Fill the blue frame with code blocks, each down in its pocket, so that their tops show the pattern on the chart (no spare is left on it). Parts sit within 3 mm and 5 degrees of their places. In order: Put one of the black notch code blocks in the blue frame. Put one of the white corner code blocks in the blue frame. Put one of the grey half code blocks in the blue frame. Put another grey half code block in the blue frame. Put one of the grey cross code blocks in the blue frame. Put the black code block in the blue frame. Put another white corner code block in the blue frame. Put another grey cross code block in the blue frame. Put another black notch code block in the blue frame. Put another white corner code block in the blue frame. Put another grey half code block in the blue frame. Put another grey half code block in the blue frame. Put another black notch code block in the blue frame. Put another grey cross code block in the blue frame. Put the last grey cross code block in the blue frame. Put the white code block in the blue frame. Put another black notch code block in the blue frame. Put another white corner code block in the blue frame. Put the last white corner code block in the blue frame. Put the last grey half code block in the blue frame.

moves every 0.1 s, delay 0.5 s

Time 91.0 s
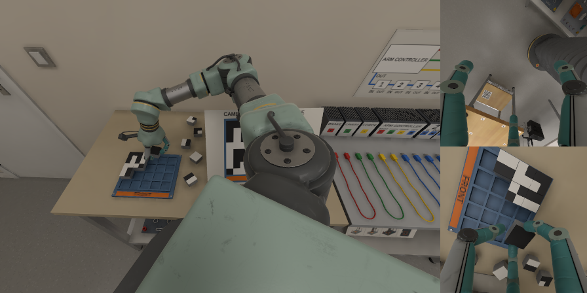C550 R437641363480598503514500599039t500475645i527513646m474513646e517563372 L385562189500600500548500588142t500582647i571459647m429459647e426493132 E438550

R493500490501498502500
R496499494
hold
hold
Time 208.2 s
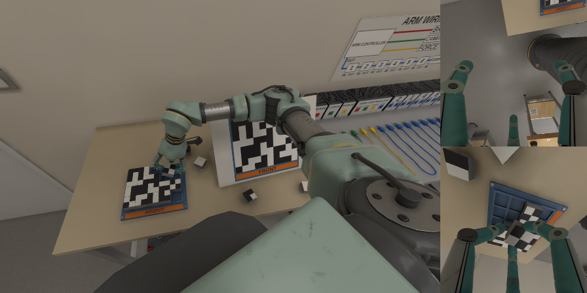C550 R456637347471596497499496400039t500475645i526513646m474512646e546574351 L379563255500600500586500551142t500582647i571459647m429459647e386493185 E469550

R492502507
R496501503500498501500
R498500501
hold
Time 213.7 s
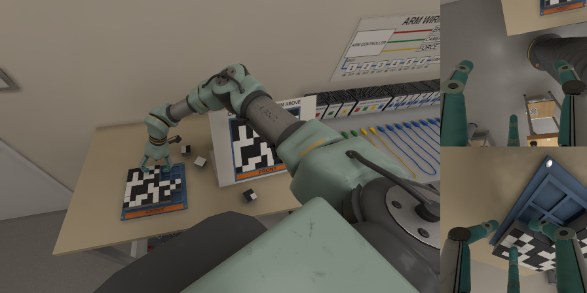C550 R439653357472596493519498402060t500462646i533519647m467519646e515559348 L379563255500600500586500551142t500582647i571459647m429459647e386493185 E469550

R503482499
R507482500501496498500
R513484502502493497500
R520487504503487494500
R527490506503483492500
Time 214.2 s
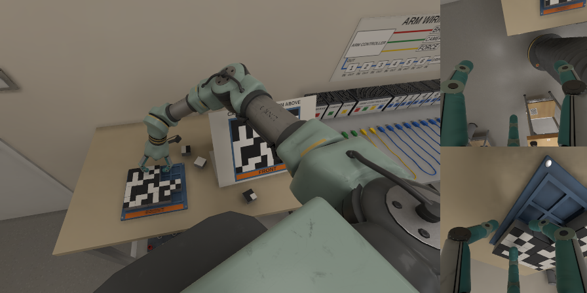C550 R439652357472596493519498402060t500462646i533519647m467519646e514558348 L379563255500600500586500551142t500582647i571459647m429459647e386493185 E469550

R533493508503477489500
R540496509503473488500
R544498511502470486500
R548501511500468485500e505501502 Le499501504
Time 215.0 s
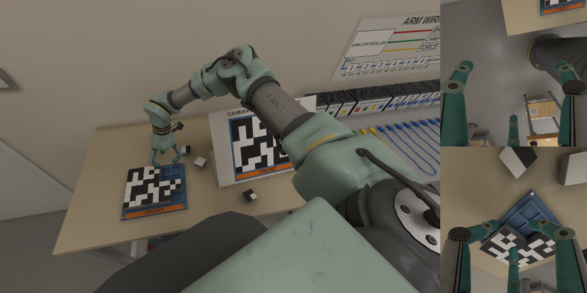C550 R451644360487599492546498411060t500462646i533519647m467519646e518549350 L379563255500600500586500551142t500582647i571459647m429459647e386493185 E469550

R525504505497483492500e499508499
R520504504497487494500e498509499
R514503502498491496500e499511500
R510501502499494497500e500507499
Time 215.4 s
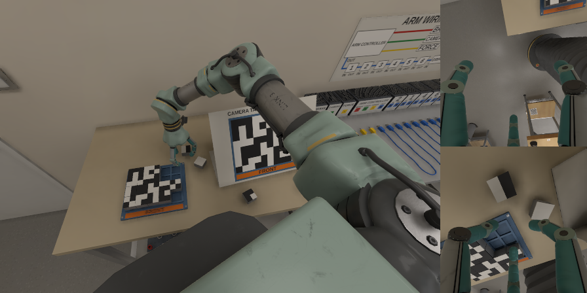C550 R468645364508599490574488434060t500462646i533519647m467519646e520549351 L379562255500600500586500551142t500582647i571459647m429459647e386493185 E469550

Re500506499
R504500500500498499500
hold
hold
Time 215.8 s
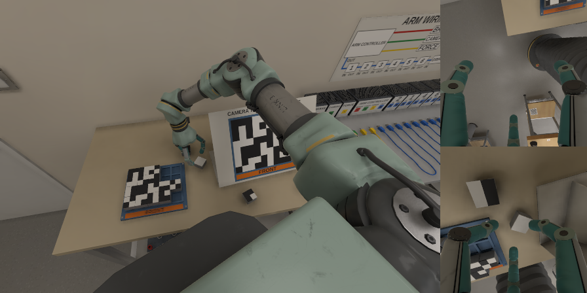C550 R477648366520597489585477453060t500462646i533519647m467519646e521552351 L379563255500600500586500551142t500582647i571459647m429459647e386493185 E469550

hold
R501505500
R501511500
R502517499
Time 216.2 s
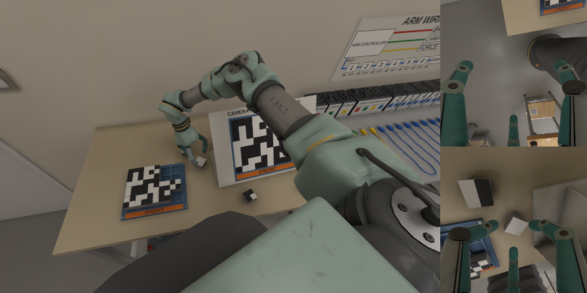C550 R480648367523597489587474458060t500462646i533519647m467519646e522553351 L379562255500600500586500551142t500582647i571459647m429459647e386493185 E469550

R502518499t500502500i499499500m502499500
R502515499t500503499i496497499m504498499
R501511499t500503500i497498500m502499500
R501506499t500501500m501499500
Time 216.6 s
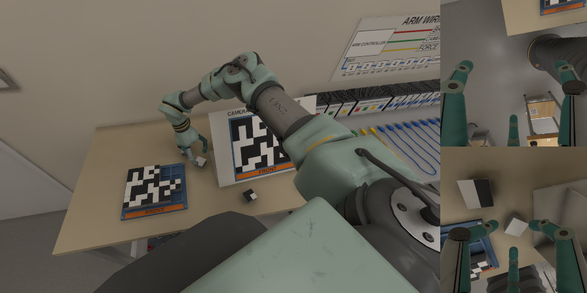C550 R480649367524597489587474459060t500462646i533519647m467519646e521554351 L379562255500600500586500551142t500582647i571459647m429459647e386493185 E469550

R501503499t500503499i496498499m504498499
R502501499t500504500i496498500m504498500
Rm503498501
R503499499t500503501i497498501m502499501
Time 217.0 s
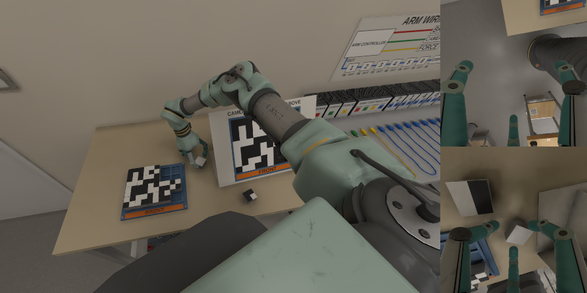C550 R480656367524597489587474459055t500464646i531518646m469518646e520558350 L379562255500600500586500551142t500582647i571459647m429459647e386493185 E469550

R503498498t500503501i501500501m503498501
R503496499t500504500i501501500m501500500
R502493499t500502499i496498498m504498498
R502484499t500502499i493497498m506497498
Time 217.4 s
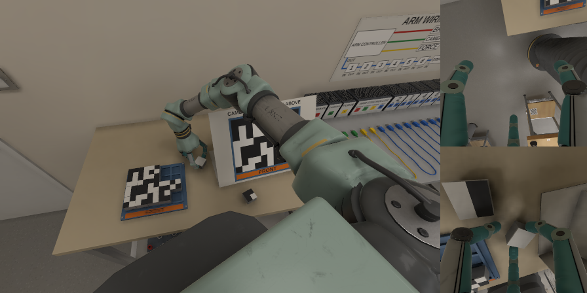C550 R480657367524597489587474459048t500468646i527516646m472516646e520560350 L379562255500600500586500551142t500582647i571459647m429459647e386493185 E469550

R502475499t500503499i492496498m507496498
R502468499
R502468499
R502477499
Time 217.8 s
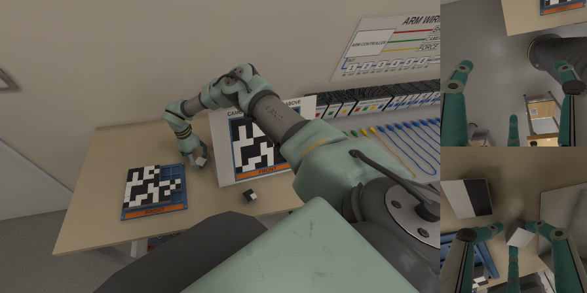C550 R480657366524597489587474459045t500472646i528516647m473515647e520560350 L379562255500600500586500551142t500582647i571459647m429459647e386493185 E469550

hold
hold
hold
hold
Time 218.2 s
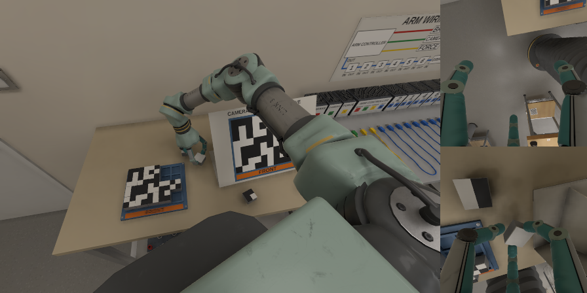C550 R480649366524597490587474459039t500475645i526513646m474512646e522554351 L379562255500600500586500551142t500582647i571459647m429459647e386493185 E469550

R498497497500504502500
R494495495500508503500
R488494491499513505500
R484493489499517506500
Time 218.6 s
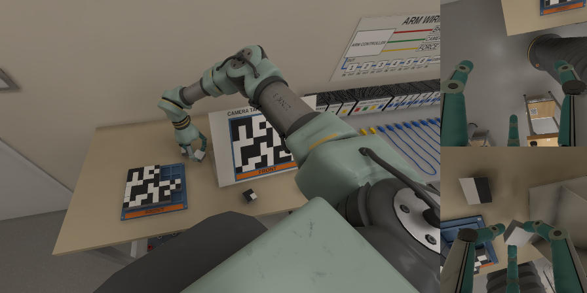C550 R480645366524597489587474459039t500475645i526512646m474512646e523550352 L379562255500600500586500551142t500582647i571459647m429459647e386493185 E469550

R479494485498522508500
R475494483497526509500
R471495481495530510500
R469496480493531510500
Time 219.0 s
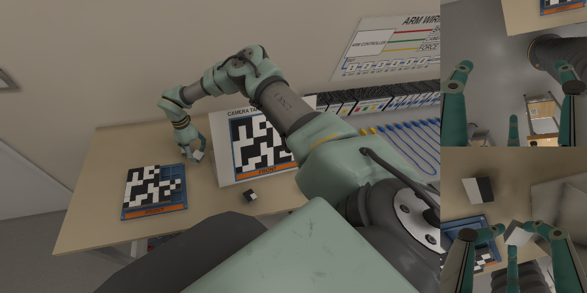C550 R479644365521597488585476454039t500475645i526512646m474512646e524550352 L379562255500600500586500551142t500582647i571459647m429459647e386493185 E469550

R470498480492531509500
R472500481492528508500
R476501483492524506500
R480502486493520505500
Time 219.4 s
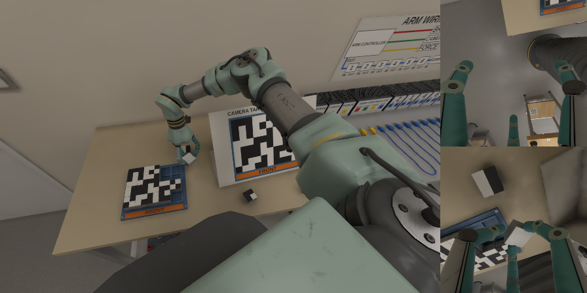C550 R470642360508598482572482433039t500475645i526512646m474512646e525551352 L379562255500600500586500551142t500582647i571459647m429459647e386493185 E469550

R484501489494516504500
R488501492495513503500
R492500494496509502500
R496500496497506501500
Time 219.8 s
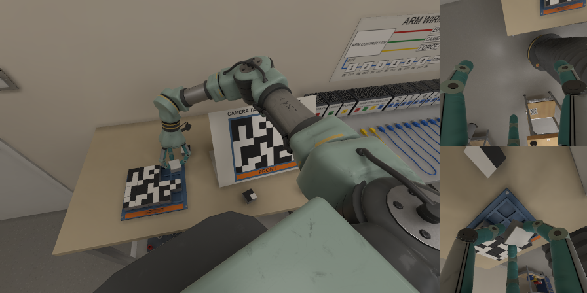C550 R459642354490596473546481413039t500475645i526512646m474512646e527556352 L379562255500600500586500551142t500582647i571459647m429459647e386493185 E469550

hold
R500500498
R501499499500500501500
R501499499
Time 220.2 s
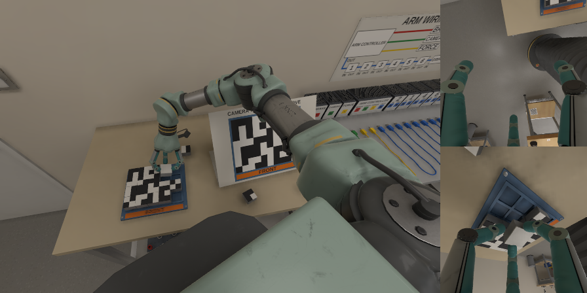C550 R452643350480593470529476407039t500475645i526512646m474512646e528560352 L379562255500600500586500551142t500582647i571459647m429459647e386493185 E469550

hold
hold
R502504499
R502510499500500501500
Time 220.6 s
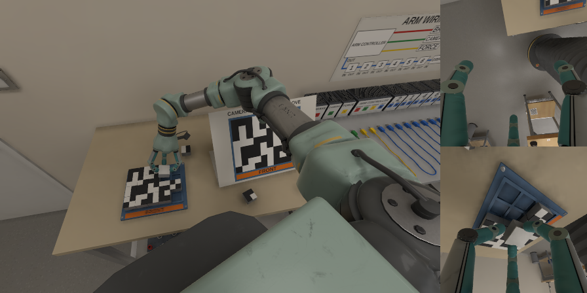C550 R451644349478592468526474407039t500475645i526512646m474512646e527562352 L379562255500600500586500551142t500582647i571459647m429459647e386493185 E469550

R502515498
R501516498
R500514498
R500511498
R501508498
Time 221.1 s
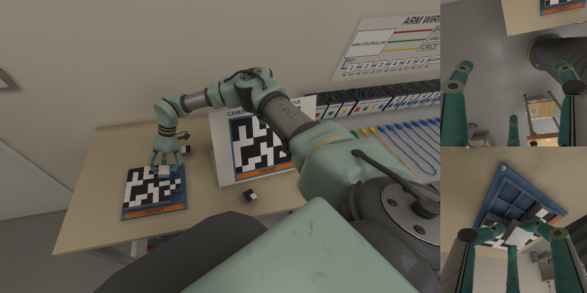C550 R451644349478592469526474407039t500475645i526512646m474512646e528562352 L379562255500600500586500551142t500582647i571459647m429459647e386493185 E469550

R501506498
R502504499
R502502500
R502501500
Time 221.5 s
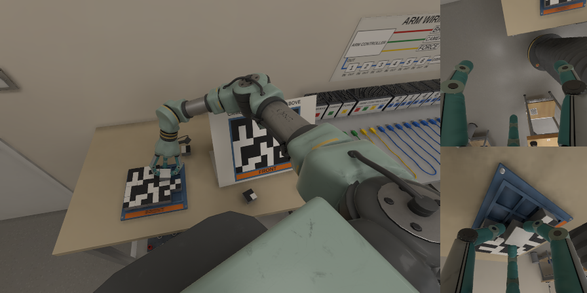C550 R451650349477592468526474407039t500475645i526512646m474512646e527566351 L379562255500600500586500551142t500582647i571459647m429459647e386493185 E469550

R502501500
Rt500498500i495500499m504501499
R501499500t500495501i500502500m501503500
Rt500488501i507506500m494507500
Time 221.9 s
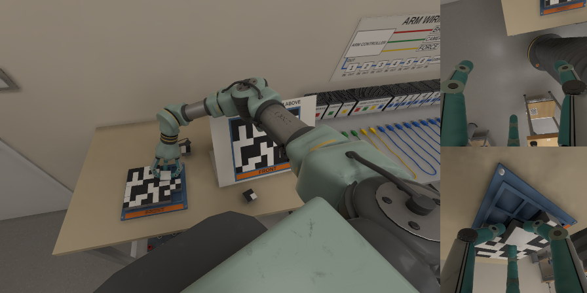C550 R451653349477592468526475407039t500475645i526512646m474512646e526568350 L379562255500600500586500551142t500582647i571459647m429459647e386493185 E469550

Rt500489501i507507500m493506500
Ri506506500m494505500
Ri503502500m497502500
Ri501500500
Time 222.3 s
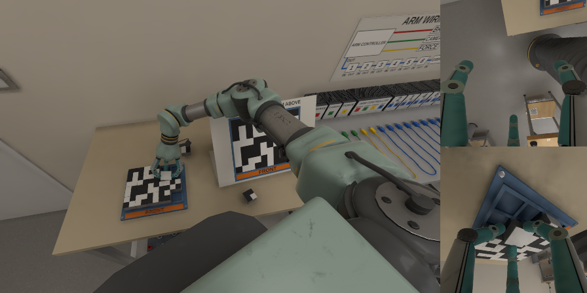C550 R451654349477592468526475407039t500475645i526512646m474512646e526569350 L379562255500600500586500551142t500582647i571459647m429459647e386493185 E469550

hold
hold
R502495500
R502490499
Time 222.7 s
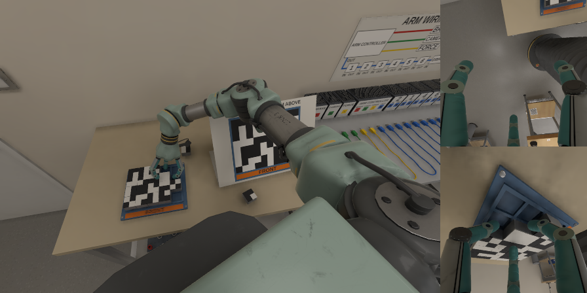C550 R451653349477592468526475407059t500463646i532519646m468519646e526569350 L379562255500600500586500551142t500582647i571459647m429459647e386493185 E469550

R502483499
R503479498
R507479494502499499500
R513482488503498498500
R521484480506497497500
R530486473507497496500
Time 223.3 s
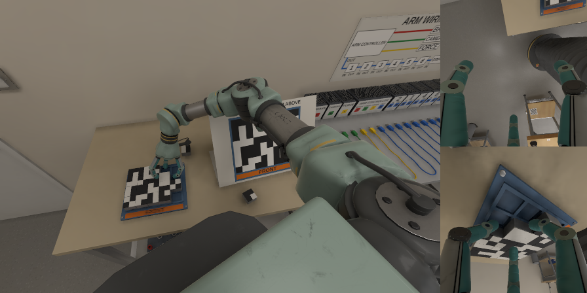C550 R451652349477592468526475407060t500462646i533519646m467519646e526568350 L379563255500600500586500551142t500582647i571459647m429459647e386493185 E469550

R539488466509496495500
R547490463511496494500
R556493464512495493500e520471504 Le499500503
R564495468513494492500
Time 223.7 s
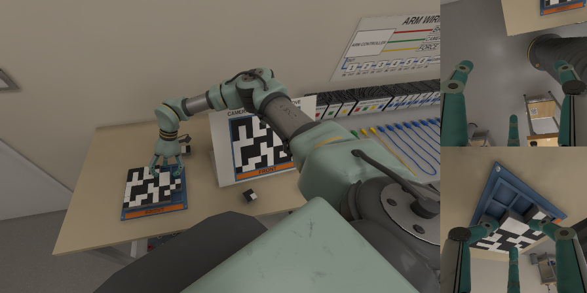C550 R453645347479593471527477407060t500462646i533519646m467519646e529563352 L379562255500600500586500551142t500582647i571459647m429459647e386493185 E469550

R570497477513493491500
R574499487513493491500
R575502497510494493500e545498500
R575505502506494495500e563510498
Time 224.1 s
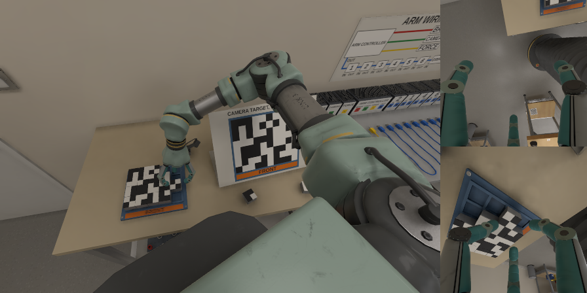C550 R467642336486597481530486406060t500462646i533519646m467519646e537554354 L379562255500600500586500551142t500582647i571459647m429459647e386493185 E469550

R572507503503494497500e573520492
R566508503501494499500e573519487
R557508501500495499500e565517484
R548508500500496500500e555514482
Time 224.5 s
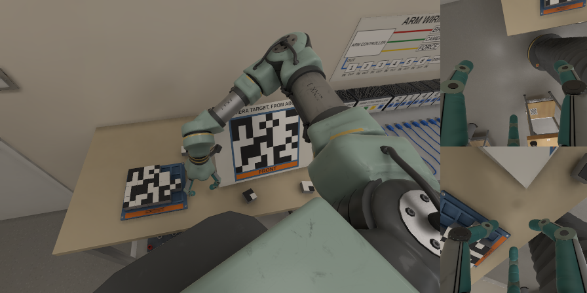C550 R491641329497600496537498407060t500462646i533519646m467519646e545545355 L379562255500600500586500551142t500582647i571459647m429459647e386493185 E469550

R537507499500497500500e541510484
R528506499e531509486
R519504498500498499500e521506491
R513502499e513507493
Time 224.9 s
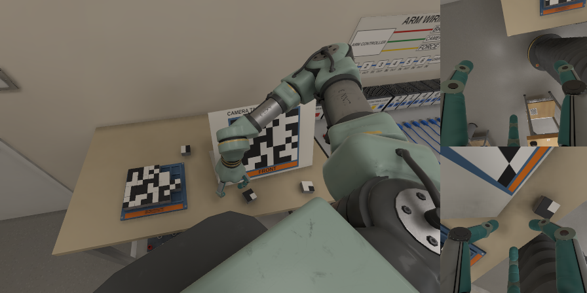C550 R515644330499600500543500410060t500462646i533519646m467519646e569550353 L379562255500600500586500551142t500582647i571459647m429459647e385493185 E469550

R508501499
hold
R502499499
hold
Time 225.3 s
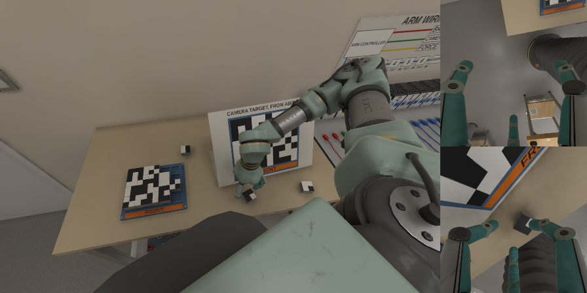C550 R527647330499600500546500411060t500462646i533519646m467519646e586554347 L379563255500600500586500551142t500582647i571459647m429459647e385493185 E469550

hold
hold
hold
R499499499
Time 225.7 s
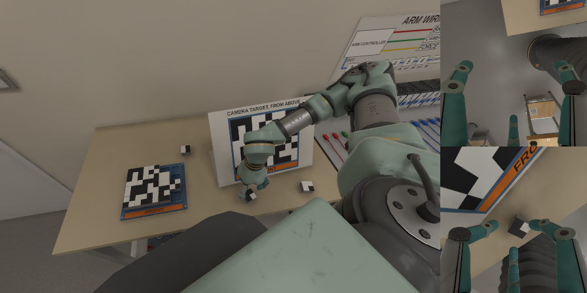C550 R530647330500600500547500412060t500462646i533519646m467519646e590555345 L379562255500600500586500551142t500582647i571459647m429459647e385493185 E469550

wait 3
R501506499
R501512499
R501517499
R501517499t500502500i498499500m502499500
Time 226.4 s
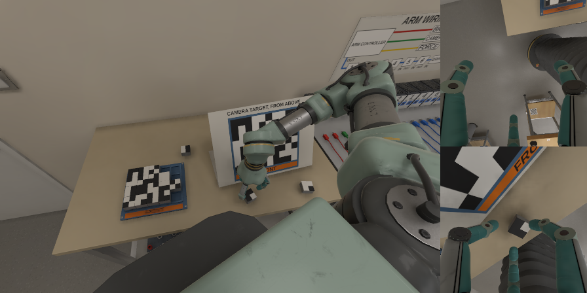C550 R529647330500600500547500412060t500462646i533519646m467519646e590555345 L379562255500600500586500551142t500582647i571459647m429459647e385493185 E469550

R501515499t500503499i496498499m504498499
R501512499t500503500i497499500m502499500
R500507499t500501500m501499500
Rt500503500i496498500m504497500
R501501499t500504500i497498500m503498500
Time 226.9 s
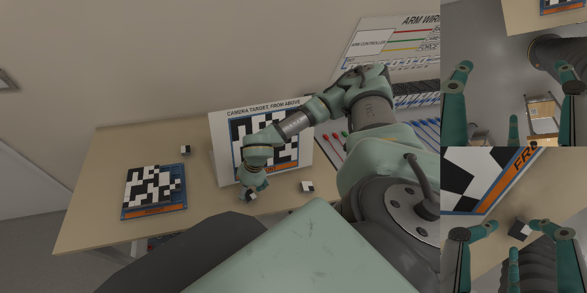C550 R530651330500600500547499412060t500462646i533519646m467519646e589558345 L379562255500600500586500551142t500582647i571459647m429459647e385493185 E469550

Ri496498500m503498500
R502499498t500504500i497498500m503498500
Rt500504500i497498500m503498500
R501496498t500499500i500499500m500501500
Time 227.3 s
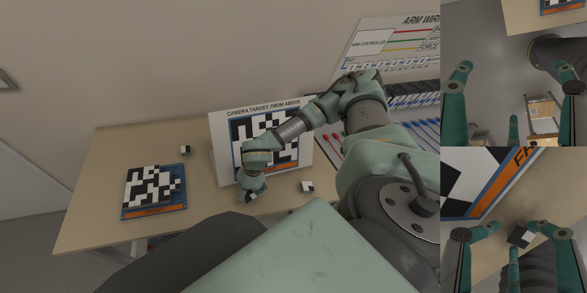C550 R530656330500600500547499412055t500465646i530518646m469518646e588561345 L379562255500600500586500551142t500582647i571459647m429459647e385493185 E469550

R501493498t500501500i496498499m504498499
R501484499t500502499i495498498m505498498
R501475499t500504499i494497498m506497498
R500469499e506480500
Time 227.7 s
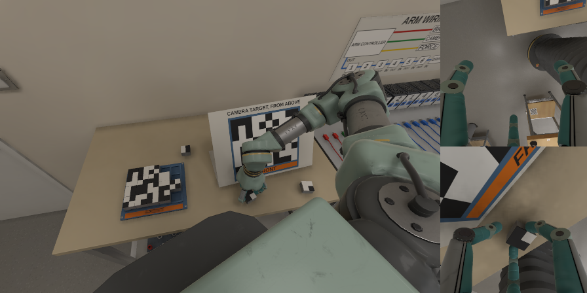C550 R530656329500600500547500412046t500469646i527516646m472516646e588561345 L379562255500600500586500551142t500582647i571459647m429459647e385493185 E469550

R500469499
R500477499m505499499
R501488498500500500500
R501496499
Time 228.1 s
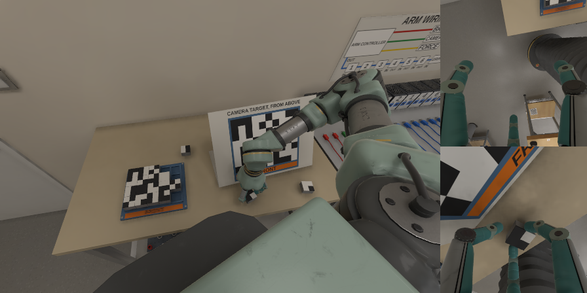C550 R530654329500600500547500412043t500471646i526514646m473514646e588560345 L379562255500600500586500551142t500582647i571459647m429459647e385493185 E469550

hold
hold
hold
hold
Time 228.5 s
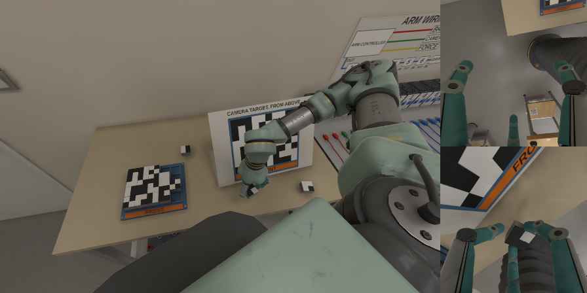C550 R530645329500600500547500412041t500474645i526513646m473513646e591554345 L379562255500600500586500551142t500582647i571459647m429459647e385493185 E469550

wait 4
R495497499500504500500
R488496499500509500500
R479494498500516500500
R471493498500521500500
R463492497500527500500
R457492497500532500500
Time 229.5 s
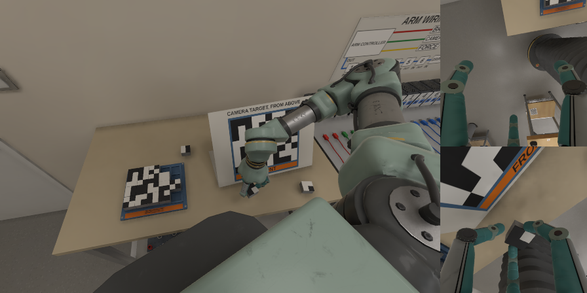C550 R530644329500600500547500412041t500474645i526513646m473513646e591554344 L379562255500600500586500551142t500582647i571459647m429459647e385493185 E469550

R451492497500537500500e451512514
R447492499500540500500e448510513
R445493502499541500500
R446495506497542499500
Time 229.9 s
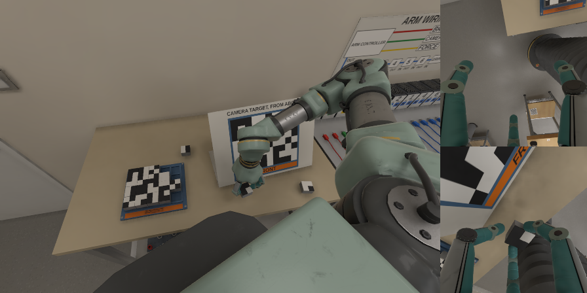C550 R524643329500600500533500405041t500474645i526513646m473513646e585555347 L379562255500600500586500551142t500582647i571459647m429459647e385493185 E469550

R447497512494542498500
R449499518492542497500
R451501524490541495500
R453502528490541494500
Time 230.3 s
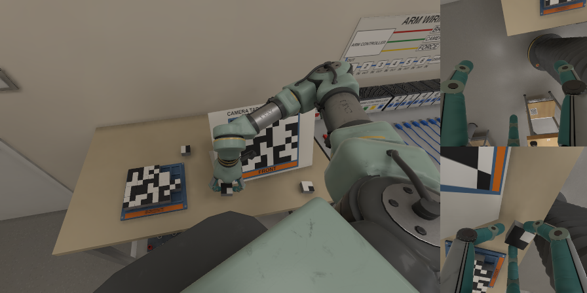C550 R508640329500600500491500400041t500474645i526513646m473513646e570559352 L379562255500600500586500551142t500582647i571459647m429459647e385493185 E469550

R458503530491538493500
R462504528492535493500
R468505525493530494500
R473504521494526494500
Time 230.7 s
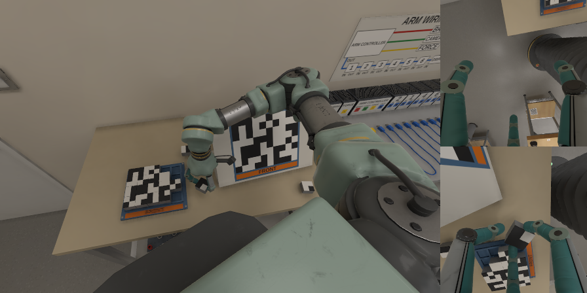C550 R489639332502600493444496417041t500474645i526513646m473513646e554564354 L379562255500600500586500551142t500582647i571459647m429459647e386493185 E469550

R480504516496520495500
R485503512497515496500
R491502508498510497500
R494501505499507498500
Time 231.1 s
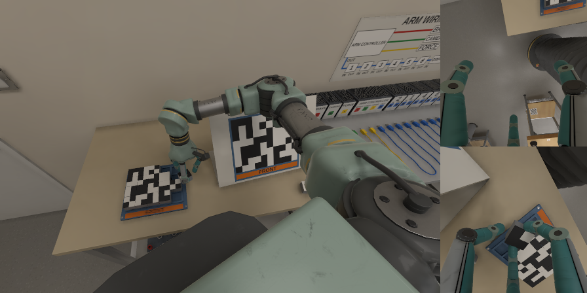C550 R473641342504598480412494453041t500474645i526513646m473513646e540568353 L379562255500600500586500551142t500582647i571459647m429459647e386493185 E469550

R498499503
R499499501
hold
R501499500500500500500
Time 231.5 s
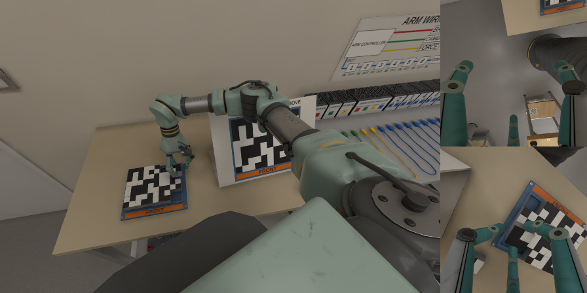C550 R465643348504596473402498478041t500474645i526513646m473513646e530570350 L379562255500600500586500551142t500582647i571459647m429459647e386493185 E469550

hold
hold
hold
hold
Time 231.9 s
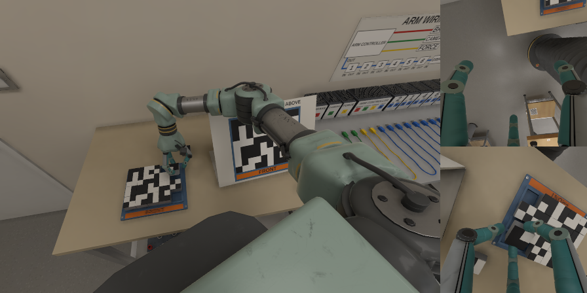C550 R463643350505596471401500485041t500474645i526513646m473513646e527571350 L379562255500600500586500551142t500582647i571459647m429459647e386493185 E469550

hold
R503498500
hold
hold
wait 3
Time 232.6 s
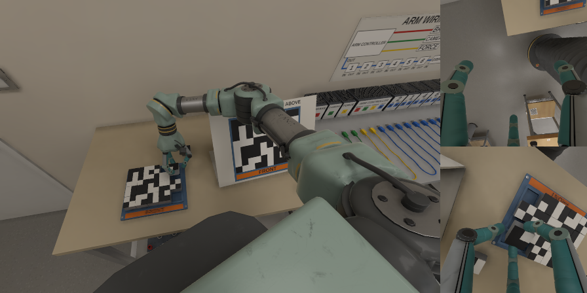C550 R463643350505596471401500485041t500474645i526513646m473513646e527571350 L379562255500600500586500551142t500582647i571459647m429459647e386493185 E469550

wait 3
R501504499500501501500
R501510499
R501516499501501501500
R501517498501500501500
R500515497
R500511497
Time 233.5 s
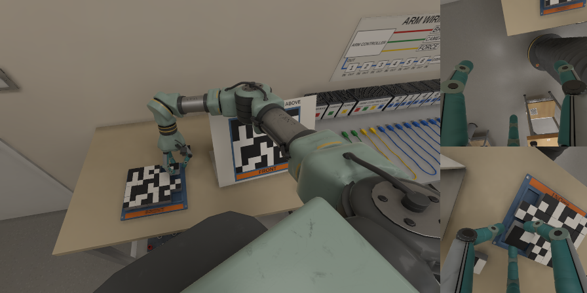C550 R463643350505596471401500485041t500474645i526513646m473513646e527571350 L379562255500600500586500551142t500582647i571459647m429459647e386493185 E469550

R500507498
R501504498
R502503499
R502503500
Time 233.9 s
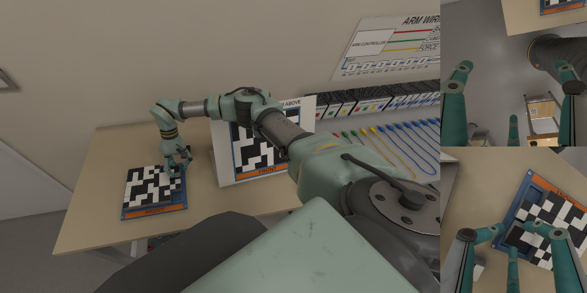C550 R463649350504596472401499485041t500474645i526513646m473513646e527574349 L379562255500600500586500551142t500582647i571459647m429459647e386493185 E469550

hold
R501501500
Rt500499500i496500499m504500499
R502499500t500495501i501503500m500502500
